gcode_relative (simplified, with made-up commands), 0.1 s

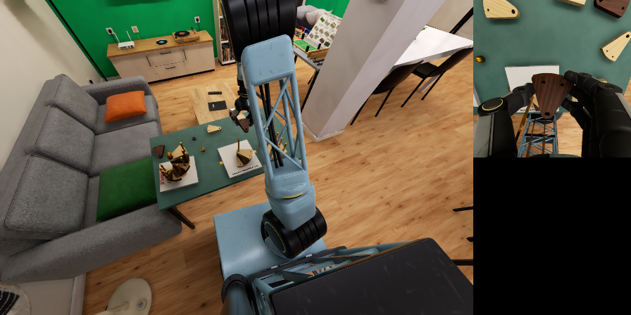R 693 -43 967, 1 -1 -100, 5 -100 1, 61, tips 0 -43 175, 30 30 177, 0 41 178, -30 29 177. Base. Camera 9 186 1639, 54 -14 -83, -25 -97 0

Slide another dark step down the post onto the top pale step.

G91 G1 X-12.8 Y-0.7 Z8.6 A0.1 B0.0 C-9.7 S45.9
